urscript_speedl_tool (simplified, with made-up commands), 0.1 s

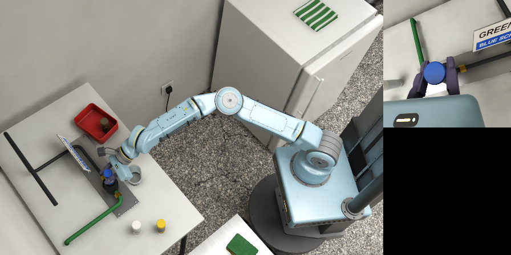R -236 1453 616, -70 59 -40, -50 0 87, 30. Base. Camera 1583, 4 87 49, 100 -5 0

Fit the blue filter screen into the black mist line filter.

speedl(in_tool([-0.049, -0.007, 0.041, 0.00, 0.00, 0.00]), a=5)
rq_move(170)
set_base([0.000, 0.000, 0.00])
